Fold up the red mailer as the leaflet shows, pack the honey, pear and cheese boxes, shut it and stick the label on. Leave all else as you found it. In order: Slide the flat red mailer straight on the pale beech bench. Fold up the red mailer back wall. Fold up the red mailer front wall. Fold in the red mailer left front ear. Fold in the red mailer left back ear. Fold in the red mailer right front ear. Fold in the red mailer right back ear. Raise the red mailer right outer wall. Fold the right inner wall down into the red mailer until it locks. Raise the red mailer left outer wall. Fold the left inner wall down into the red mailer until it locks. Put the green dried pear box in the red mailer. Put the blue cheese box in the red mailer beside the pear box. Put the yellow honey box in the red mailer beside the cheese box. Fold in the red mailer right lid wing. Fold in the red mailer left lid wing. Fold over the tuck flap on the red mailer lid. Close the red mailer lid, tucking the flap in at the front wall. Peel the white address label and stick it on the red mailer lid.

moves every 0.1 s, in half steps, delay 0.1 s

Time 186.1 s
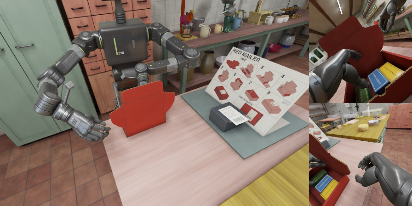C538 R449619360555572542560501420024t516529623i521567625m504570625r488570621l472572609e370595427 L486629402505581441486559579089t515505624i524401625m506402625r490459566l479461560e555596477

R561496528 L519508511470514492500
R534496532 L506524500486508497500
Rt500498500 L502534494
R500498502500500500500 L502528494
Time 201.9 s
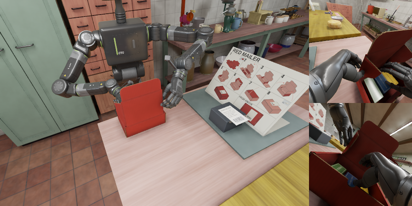C538 R477635401546571447547430446056t515513625i521582626m504586625r488586622l472590609e364623445 L509619400434572480471501596013t513465623i521437625m504438624r488434621l472439610e576574499

R496520506525506521500t500505500i500494500m500488500r500488500l500488500 L537398476471500454500t502516501i500486500m500486501r500489501l500487500
R498514504525504519500t500500501i500494500m500495500r500490500l500489500 L520390471469498452500t501511501i500493500r500494500l500489500
R500510502525502519500t500499501i500496500m500495500r500495500l500496500 L500382468467496454500r500498500l500493499
R502508500525500521500t500495501i500498500m500499500r500497500l500496500 L486380467465494456500e481458475
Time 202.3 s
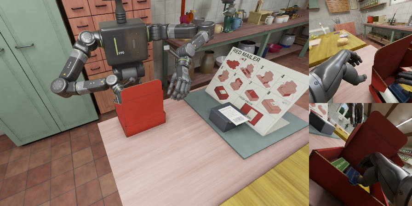C538 R476638402534585458553447434029t515527623i521572626m504572626r488572622l472575609e367619439 L518603396456583466475525593044t514482624i521422625m504423625r487422622l472424610e576565501

R502508498525498521500t501501500i500495499m500496499 L474392466462494458500t501501500e474460464
R502508500523500519500t501506498i499492498m500495498 L468412466464494458500
R500510502515500513500t500494502i499500500m500498500 L454450463470492462500
R500510502t500491503i500503501 L436476460474490466500
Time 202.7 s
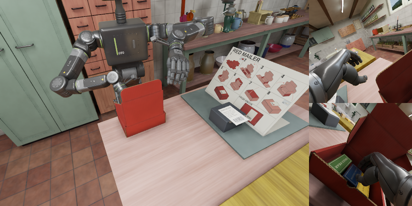C538 R476639402522594473559466427019t515532622i521565625m504568625r488569622l472571609e372613434 L515582388484581444484554583046t515484624i521423625m504422625r487422622l472420609e572558495

Rt500488503 L404500454478488471500e427504408
R498510504t500487503 L389508453481488475500e406504398
Rt500486503 L416508469487492485500e428504430
Rt500484503 L465504488
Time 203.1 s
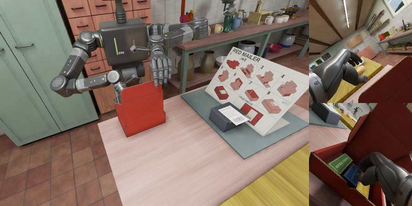C538 R476639402520595476560469426020t515533623i521568626m504568625r488569622l472571609e373613433 L499579378505572431491569572046t515484624i521423625m504422625r487422622l472420609e558558478

Rt499483503 L500498502498498500500
Rt498482502
Rt499481502
Rt499480502 L493502514
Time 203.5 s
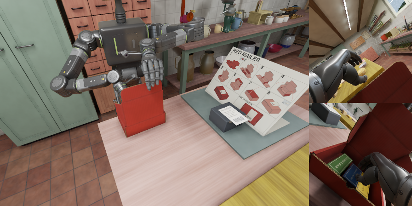C538 R476639402520595475560468426022t515532623i521568626m504568625r488569622l472571609e373612433 L495580377508570430491571570046t515484624i521423625m504422625r487422622l472420609e554558474

Rt499480502 L480510535502502500500
Rt499480502 L468514560
Rt500480502 L464512574e502498502
Rt500480502 L461512580504500500500e496488500
